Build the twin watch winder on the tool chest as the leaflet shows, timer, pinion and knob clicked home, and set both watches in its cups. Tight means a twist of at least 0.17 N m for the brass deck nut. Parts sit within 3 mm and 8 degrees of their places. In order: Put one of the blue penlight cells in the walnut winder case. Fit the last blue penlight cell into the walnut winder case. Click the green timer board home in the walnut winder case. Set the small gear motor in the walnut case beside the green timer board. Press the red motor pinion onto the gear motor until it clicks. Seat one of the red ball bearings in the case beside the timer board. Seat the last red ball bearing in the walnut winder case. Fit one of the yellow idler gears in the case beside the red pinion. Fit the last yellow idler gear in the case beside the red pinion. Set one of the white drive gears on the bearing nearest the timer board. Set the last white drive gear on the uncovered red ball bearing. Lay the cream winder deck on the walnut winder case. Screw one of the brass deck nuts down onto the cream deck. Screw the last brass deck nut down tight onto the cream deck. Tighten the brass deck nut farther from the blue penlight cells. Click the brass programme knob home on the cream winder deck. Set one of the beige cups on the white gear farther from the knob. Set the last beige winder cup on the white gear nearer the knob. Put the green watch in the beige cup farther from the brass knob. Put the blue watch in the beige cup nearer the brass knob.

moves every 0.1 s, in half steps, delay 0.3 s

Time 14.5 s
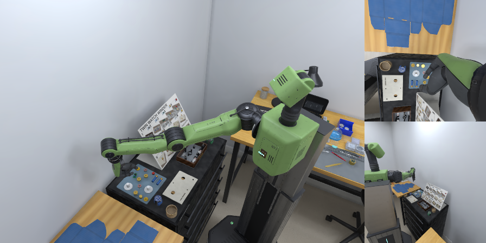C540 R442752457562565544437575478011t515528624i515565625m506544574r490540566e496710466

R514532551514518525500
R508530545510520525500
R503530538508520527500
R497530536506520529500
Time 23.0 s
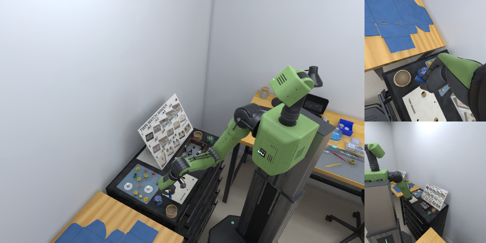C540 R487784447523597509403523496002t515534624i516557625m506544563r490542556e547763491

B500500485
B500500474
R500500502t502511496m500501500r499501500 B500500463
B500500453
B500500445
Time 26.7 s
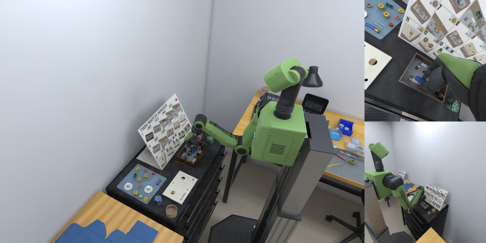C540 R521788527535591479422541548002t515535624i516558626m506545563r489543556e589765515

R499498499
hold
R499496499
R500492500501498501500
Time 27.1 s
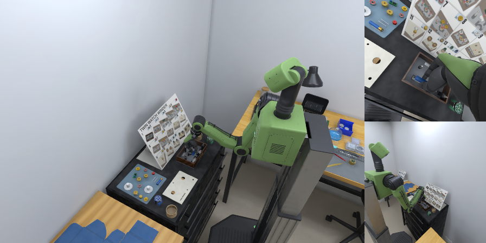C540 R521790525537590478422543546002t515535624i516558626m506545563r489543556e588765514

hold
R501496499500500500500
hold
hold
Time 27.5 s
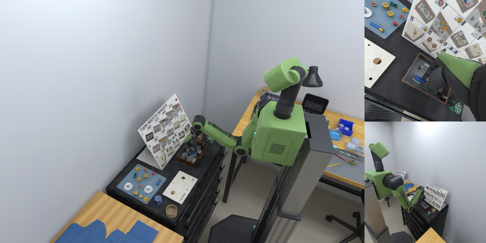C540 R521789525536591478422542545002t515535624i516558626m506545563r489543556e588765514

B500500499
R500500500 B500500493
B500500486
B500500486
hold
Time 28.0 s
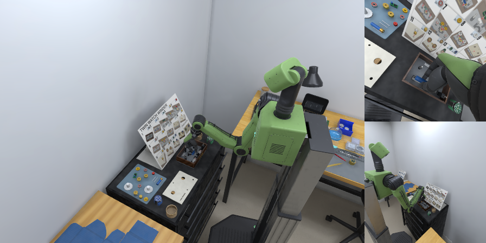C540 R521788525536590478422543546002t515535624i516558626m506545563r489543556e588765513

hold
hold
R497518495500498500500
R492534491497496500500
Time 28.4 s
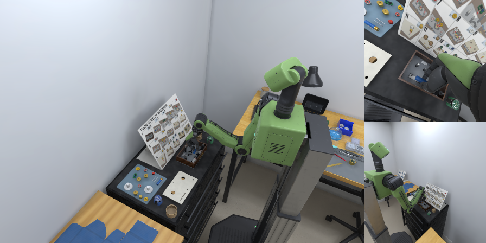C540 R523788528536591477423543548002t515535624i516558626m506545563r489543556e589765514

R492540491497496500500
R492534491
R495520493
R500508497500500500500
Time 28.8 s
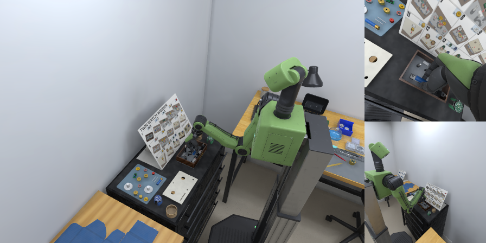C540 R522792527536590476423543547002t515535624i516558626m506545563r489543556e590765513

hold
hold
R500514503
R500530503
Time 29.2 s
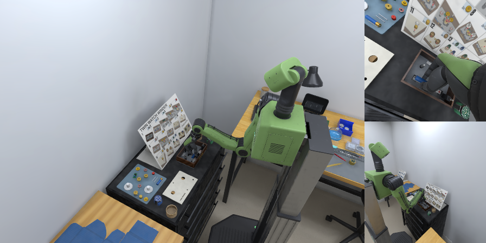C540 R521797526536590476422543545002t515535624i516558626m506545563r489543556e590766512

R502534501
R500528500
R500526500
R500522500
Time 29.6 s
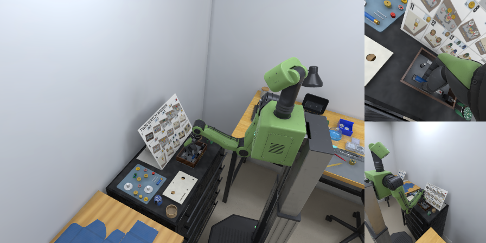C540 R521801526536590476422544545002t515535624i516558626m506545563r489543556e592766512

R501512498
R500504500
R498500499
R498500499
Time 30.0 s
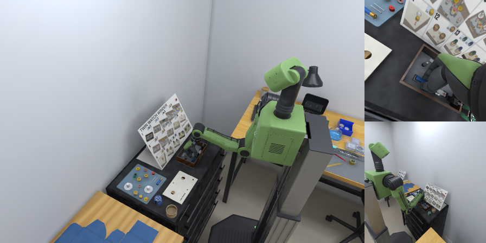C540 R521806526536590476422544545002t515535624i516558626m506545563r489543556e593766511

hold
R498500499
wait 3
Rt502509497i501492497
Rt500503499i500497499
Rt500499500i500501500
Rt500498500i500502500
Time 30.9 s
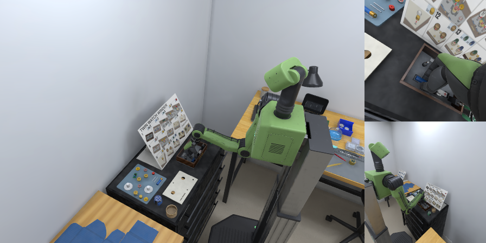C540 R521806526536590476422543545002t515535624i516558626m507545563r489543556e593766511

Rt500497500i500503500
hold
Rt500499500i500503500
hold
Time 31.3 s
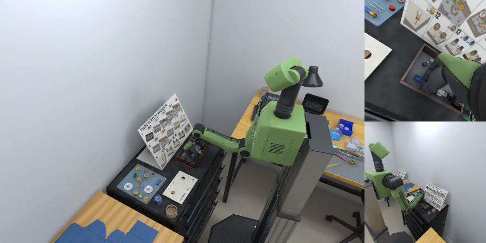C540 R521806526536590476422543545004t515533624i516559626m507545563r489543556e593766511

hold
Ri499503501
hold
hold
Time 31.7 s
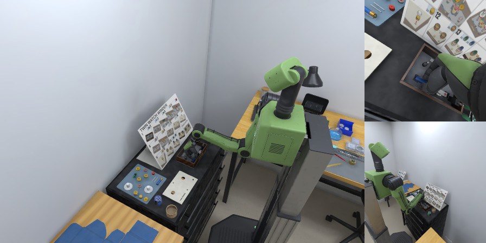C540 R521806526536590476422543545007t515531624i516561626m506545563r489543556e593766511

R500498500
R500488500500498500500
R498478499500496500500
R500482497m500500502r500499503
Ri500499499m500497504r501498506
Rm500497506r501497507
R500500500m500499507r501498506
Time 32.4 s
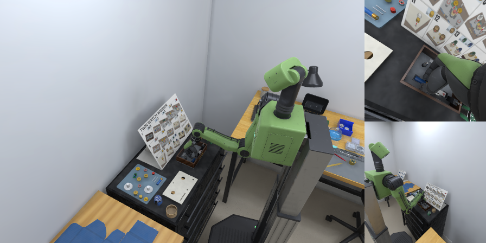C540 R521803526536590477421543544008t515531624i516564626m506545563r489543556e592766511

Rt500504500i500495500m500501507r500499505
hold
Rt500504500i500495500
Rt500504500i501494500
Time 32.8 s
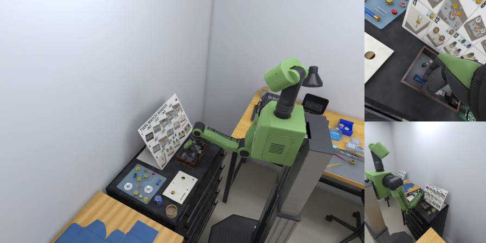C540 R521803526536590477421543544006t515531624i516563625m507542569r490540563e592766511

Rt500504500
Rt500504500i501494500
Rt499504500i500495500
Rt500504500
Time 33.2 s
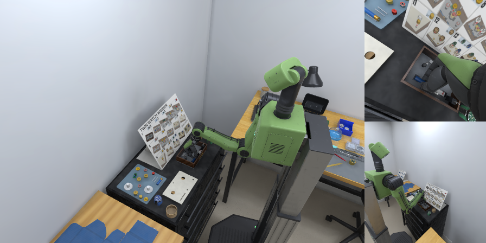C540 R521803526537590477421543544000t515536624i516556626m507544574r490540566e592766511

R500500500502500501500t500501499
R502504501504498511500t500506498i501493498m500500499r500501499
R502508501507496522500t500504498i501494498m500500497r500500497
R506510500509494526500
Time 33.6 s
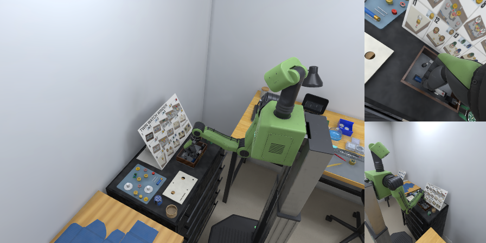C540 R521803526536590477421543544000t515540625i516552626m507544574r490540566e592766511

R507510498509494526500m500500497r500500497
R504506498506496518500t500506499i500498500r500501498
Rr500501499
Rt500506499i500499500
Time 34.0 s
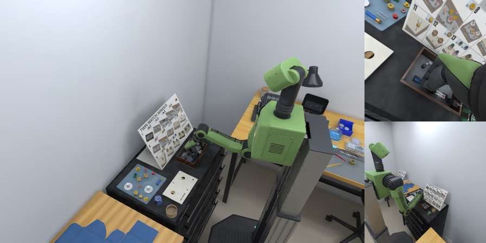C540 R521804526523596482414528543000t515538624i517549625m507544571r490540563e602768509

Rt501506498i501497499
Rt501505498m500500499r500500499
Rt501508497i501493497
R500502497t501507498i501496498
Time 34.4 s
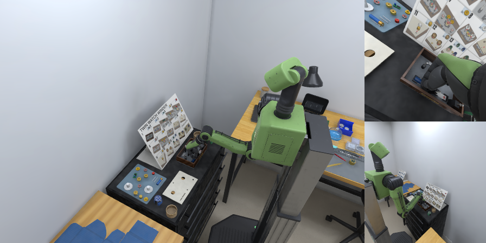C540 R521805526518597485412523543000t514540625i517551625m507544570r490541562e604768508

R498502496500498500500t501508498
R497502495t501509498i500496499
Rt501508498i500497499m500500501r500500501
Rt501511497i501492497m499500500
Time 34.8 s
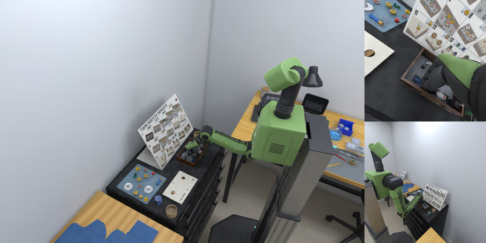C540 R521805526518597484412523542000t514538625i517548625m507544569r490541561e604768508

Rm500500499r500500499
R498502499
hold
R498496499i501492497
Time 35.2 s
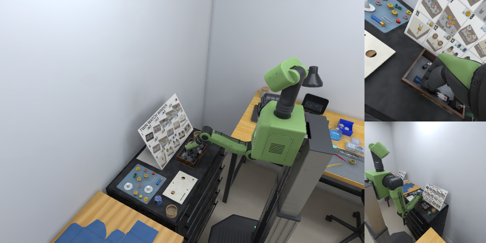C540 R521805525518597484412523542000t514540625i517550625m506544569r490541562e604768508

R500482500t501503498i500499499m500500502r500500502
R500464500t501495500i499509501m500500505r500499504
R500444500t501491500i498514501m500500506r500499505
R500438500i499510500
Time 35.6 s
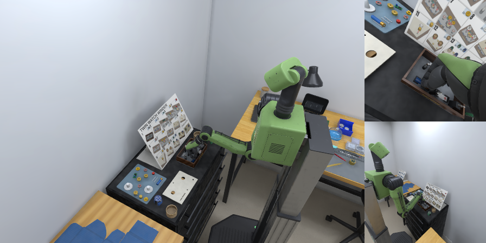C540 R521804525518597484412523542000t514540625i517550625m507544568r490541560e603768508

R500446500500502500500r500500502
R498462499
R500482497
R501494498
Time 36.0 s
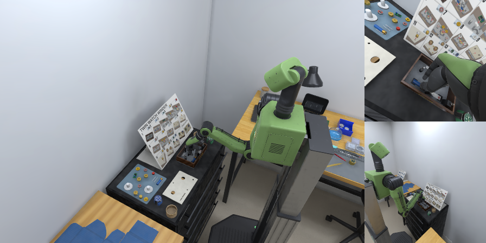C540 R521793525518597485412523542005t515532625i515562626m507544574r490540565e600767509

hold
R500500500
R498500499
B500500506
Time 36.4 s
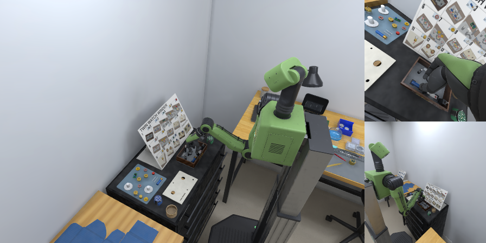C540 R521789525518597484412523542006t515531625i516562625m507544574r490540566e599767509

B500500517
B500500528
R499500499500498500500 B500500538
B500500546
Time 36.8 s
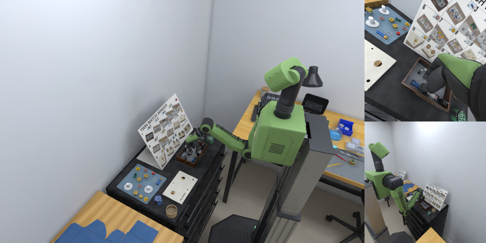C540 R520789524518597484412523541006t515531625i516562625m507544574r490540566e598767509

R499500499 B500500554
B500500562
R499500498 B500500569
B500500574
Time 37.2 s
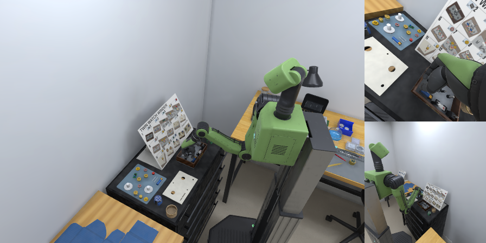C540 R512789510520597487407523528006t515531625i516562625m507544574r490540566e591767506

B500500577
B500500579
B500500581
B500500582
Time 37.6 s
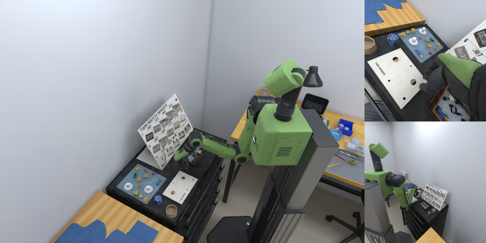C540 R503789486522597492403523507006t515531625i516562625m507544574r490540566e581767499

B500500582
B500500579
B500500576
B500500571
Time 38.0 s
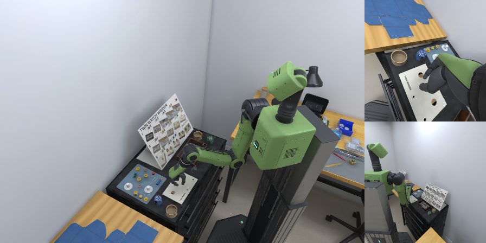C540 R499789462524597496404523486006t515531625i516562625m507544574r490540566e575767493

B500500565
B500500557
B500500550
B500500542
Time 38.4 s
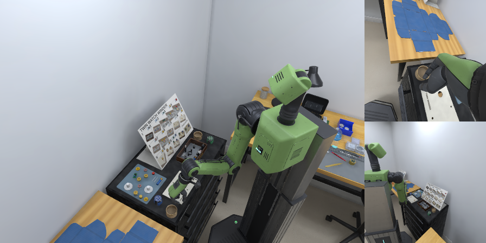C540 R502789436524597502409523466006t515531625i516562625m507544574r490540566e568767482

B500500533
R500500502 B500500522
B500500512
R500500502
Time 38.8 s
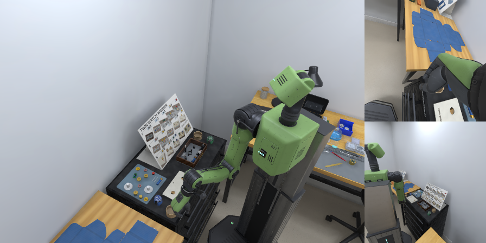C540 R506789419523597505415523452006t515531625i516562625m507544574r490540566e564767474

hold
hold
hold
R492502515502508500500t500497500i499503500
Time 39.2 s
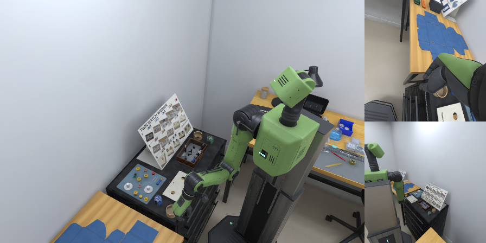C540 R507789417523597506416523450006t515531625i516562625m507544574r490540566e564767473

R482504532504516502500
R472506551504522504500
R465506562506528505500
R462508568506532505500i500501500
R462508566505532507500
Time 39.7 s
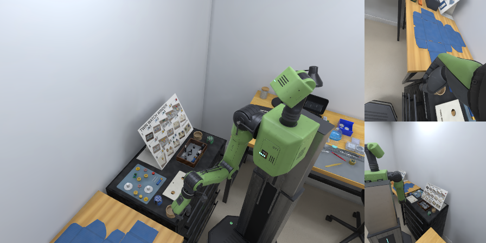C540 R504790422522597506412523458010t515529625i515564625m507544574r490540566e562767479

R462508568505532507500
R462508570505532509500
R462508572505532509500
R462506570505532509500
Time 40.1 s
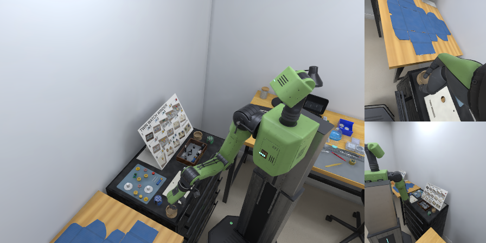C540 R497792436519598505404520480011t515528625i515565625m507544574r490540566e556765492

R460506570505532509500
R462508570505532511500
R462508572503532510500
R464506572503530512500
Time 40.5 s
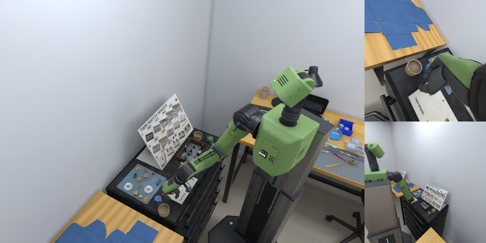C540 R490793449515599504401515501011t515528625i515565625m507544574r490540566e552762502

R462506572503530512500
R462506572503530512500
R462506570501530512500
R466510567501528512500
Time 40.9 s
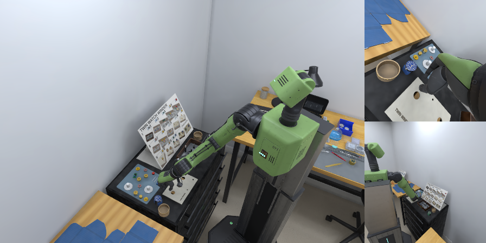C540 R480795466507600504404506527011t515528625i515565625m507544574r490540566e547755516

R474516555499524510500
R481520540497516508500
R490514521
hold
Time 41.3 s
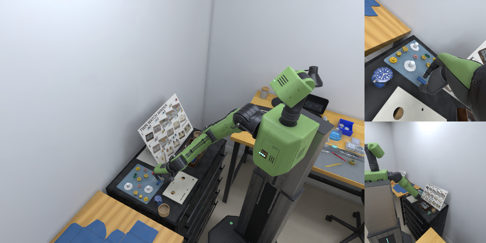C540 R473797478500600503411499545011t515528625i515565625m507544574r490540566e544750522

hold
hold
R500516500498500498500
R500532500496500496500
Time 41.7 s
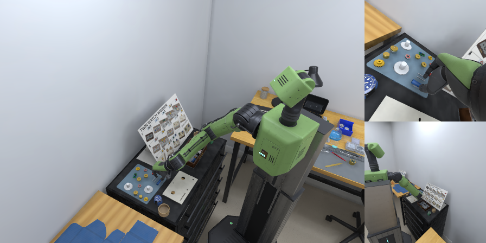C540 R470800483497600502414496551011t515528625i515565625m507544574r490540566e544748525

R500536498496500496500
R500528498
R500516500498500498500
hold
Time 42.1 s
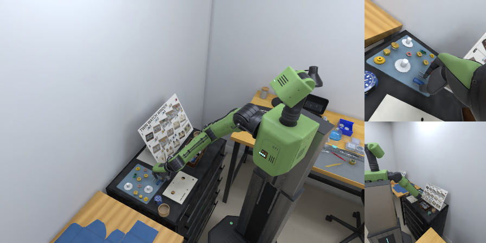C540 R471805483499600501414499551011t515528625i515565625m507544574r490540566e545749524

hold
Rt500505500i500496500
hold
Rt500506500i500495500
Rt500505500i501494500
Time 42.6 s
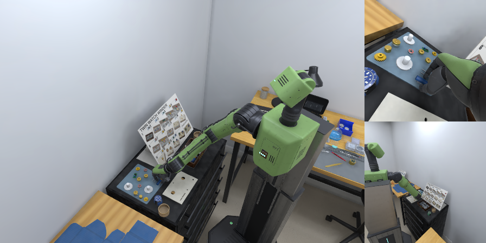C540 R471807483500600500414500551011t515528624i515565625m507544574r490540566e545750522

Rt500500499i501493500
Rt500500499i501493499
Ri501492499
Ri501495499
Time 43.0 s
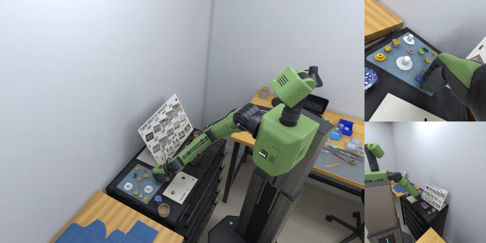C540 R471807483500600500414500551004t515533625i515562626m507544574r490540566e545750523

Rt500506499i501493498m500500499r500500499
Rt501511497i502489496m500500497r500500497
Rt501513496i502488495
Rm500500497r500500497
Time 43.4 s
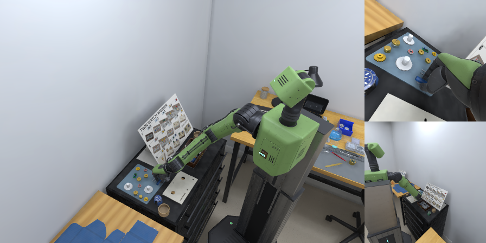C540 R470807483500600500414500551004t515532624i516558626m507544574r490540566e545750523

Ri502487496m500500497r500500497
Rt501511497m500500497
Rm500500497r500500497
R500500500
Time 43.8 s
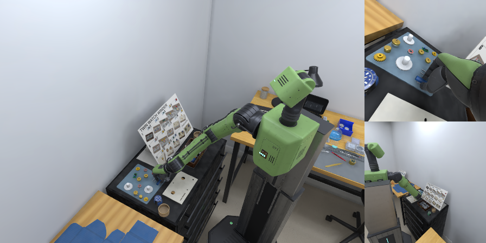C540 R471807483500600500414500551001t515534624i516558626m507544571r490540562e545750523

R500488500500506500500m500500497r500501497
R500474498500512500500
R500462498502516502500
R500456498502518502500m500500497r500501498
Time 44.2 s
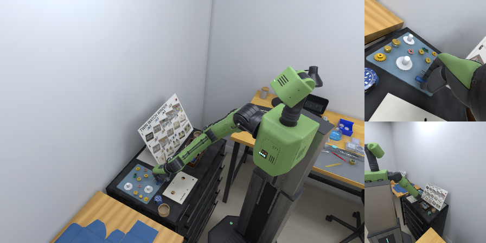C540 R471807483500600500414500551001t515534624i516557626m507544568r490540559e545750523

R500448500504522502500
R500442500504524502500
R500448498504522502500m500501499r500502499
R500460498502516500500
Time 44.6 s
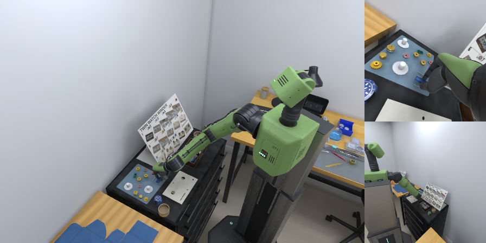C540 R471799483499600501422498562002t515533624i516557626m507544565r490542557e542750521

R500480500502510500500
R500492500
hold
hold
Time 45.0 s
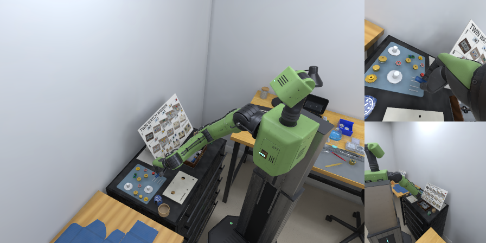C540 R471790483498600503431496572002t515533624i516557626m507545563r490543555e538749519

hold
R502500500 B500500496
B500500489
R500500502 B500500479
B500500469
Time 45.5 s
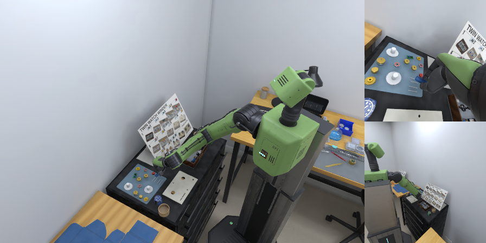C540 R471789483498600503432496573002t515533624i516557626m507545563r490544555e538749519

B500500461
R502500502 B500500454
B500500446
B500500439
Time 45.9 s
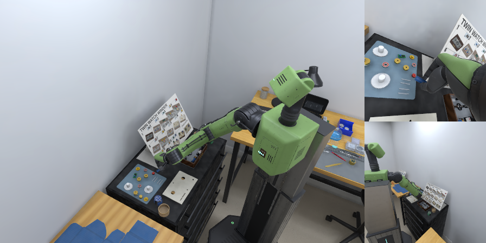C540 R473789494498600504437496578002t515533624i516557626m507545563r490544555e541749523

B500500434
B500500429
B500500424
B500500421
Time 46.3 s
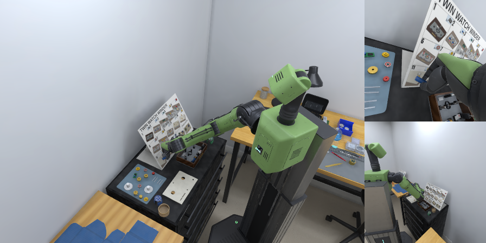C540 R481789517499600504451496587002t515533624i516557626m507545563r490544555e553749534

B500500419
B500500417
B500500416
B500500416
